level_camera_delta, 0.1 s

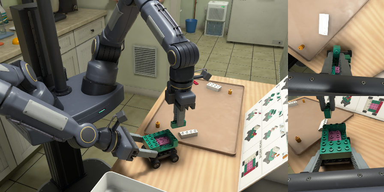R 6 552 619, 80 49 34, 39 0 -92, 63. L 105 490 675, 0 100 1, 30 1 -95, 14. Base. Camera 609, -1 51 86, 100 1 0

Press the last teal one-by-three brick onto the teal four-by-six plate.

R500503499500500501490 L475500467499493500486 B500500500
